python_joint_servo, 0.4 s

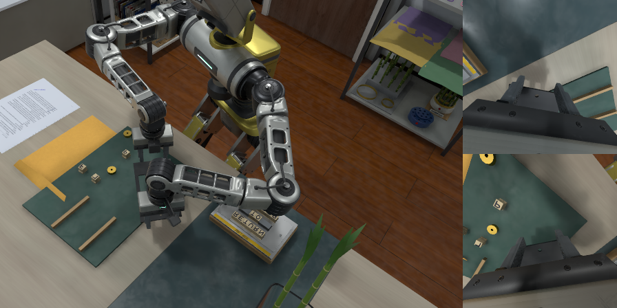R joints 94 -2 -95 92 -85 86 -153, 344 87 88, -2 -3 -100, -92 39 0, 60. L joints 75 59 -71 104 -98 98 110, 440 293 93, 1 3 -100, 92 -39 0, 60. Torso joints 299. Base. Camera 723 776 1075, -46 -45 -77, -79 60 13
right.servo_j([1.643, -0.029, -1.659, 1.612, -1.482, 1.509, -2.673])
right.gripper.move(0.060)
left.servo_j([1.306, 1.033, -1.237, 1.813, -1.706, 1.715, 1.912])
left.gripper.move(0.060)
torso.move(0.299)
base.move(0.000, 0.000, 0.000)

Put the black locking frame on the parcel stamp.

right.servo_j([1.645, -0.032, -1.651, 1.609, -1.497, 1.487, -2.671])
left.servo_j([1.302, 1.028, -1.233, 1.821, -1.680, 1.710, 1.923])
base.move(0.000, 0.000, 0.215)
